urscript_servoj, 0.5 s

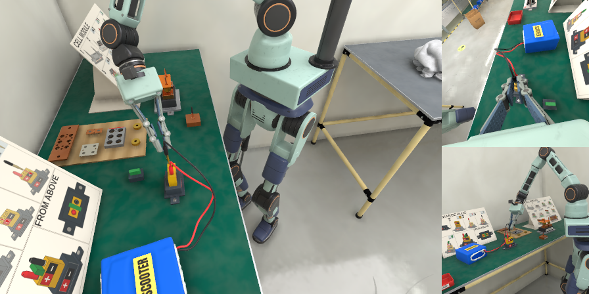R joints 45 36 25 118 44 46 -135, 469 16 143, 18 68 -71, 97 -26 0, 10. Torso joints 425. Base. Camera 678 444 585, -49 -50 -71, -71 70 -1
servoj([0.7818, 0.6245, 0.4293, 2.0583, 0.7713, 0.7985, -2.3499])
rq_move(237)
set_torso([0.425])
set_base([0.000, 0.000, 0.0000])

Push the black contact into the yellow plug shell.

servoj([0.7730, 0.6242, 0.4285, 2.0690, 0.7594, 0.7796, -2.3587])
rq_move(255)
set_base([0.000, 0.000, -0.0001])
